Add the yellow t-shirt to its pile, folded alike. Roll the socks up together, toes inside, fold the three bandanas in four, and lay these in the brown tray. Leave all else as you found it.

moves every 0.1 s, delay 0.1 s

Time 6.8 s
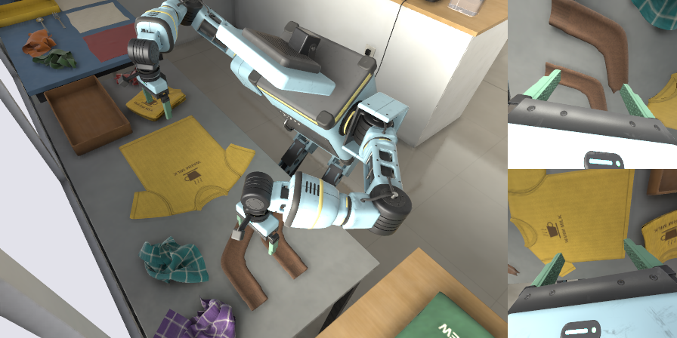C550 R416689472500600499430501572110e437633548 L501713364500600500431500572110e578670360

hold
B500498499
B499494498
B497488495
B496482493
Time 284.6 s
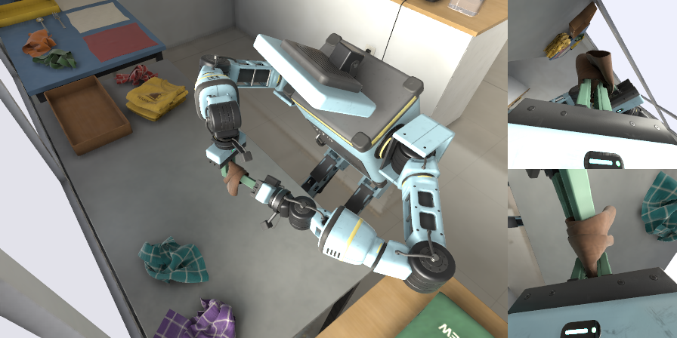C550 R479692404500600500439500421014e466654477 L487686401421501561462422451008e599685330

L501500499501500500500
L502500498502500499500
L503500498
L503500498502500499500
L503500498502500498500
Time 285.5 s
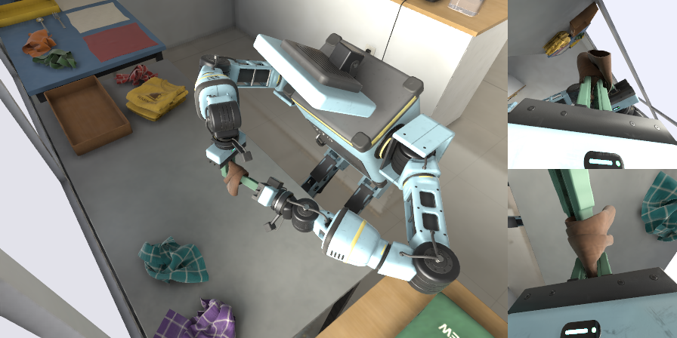C550 R479692404500600500439500421013e466654477 L489686400420500561460426447008e601685330

L503500498501500498500
L503500498502500498500
L502499497502500499500
L502500497502500499500
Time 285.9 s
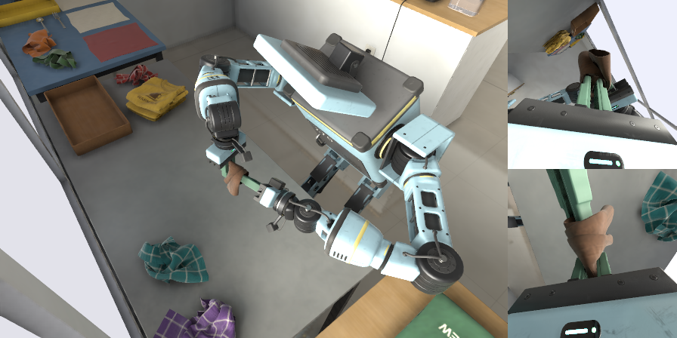C550 R479692404500600500439500421013e466654477 L491686399421500561458428445008e603685330

L502500498502500498500
L502500499
hold
hold
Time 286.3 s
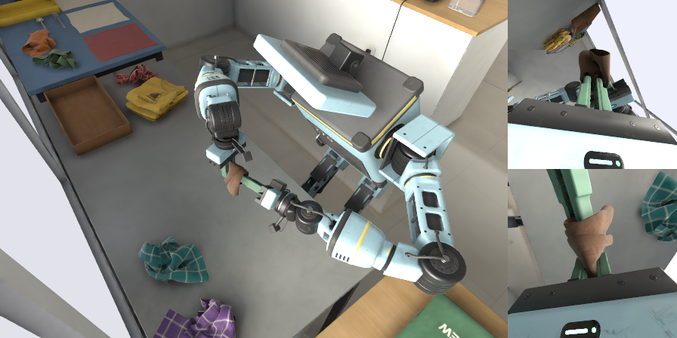C550 R479692404500600500439500421013e466654477 L491686398421500561456430443008e604684330

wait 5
L501500499
L503500498
L504500497
L504500497
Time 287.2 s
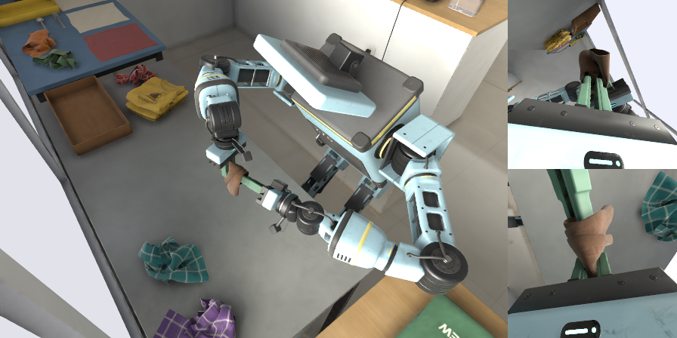C550 R479692404500600500439500421013e466654477 L492686397421500561456430443008e605684330

L504500497
L504500498
L504500498
L504500497
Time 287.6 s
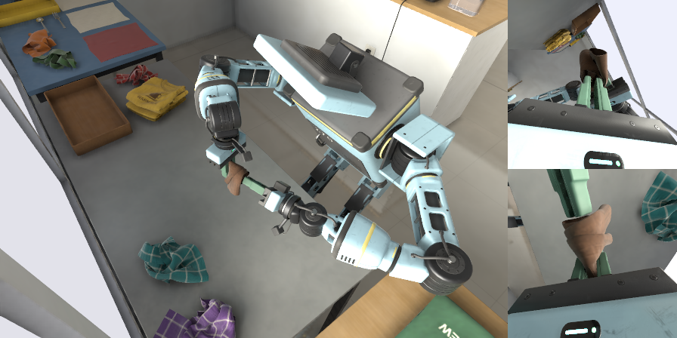C550 R479692404500600500439500421013e466654477 L494686396421500561456430444008e607684329

L505500495
L507500494
L508500494
L508500493
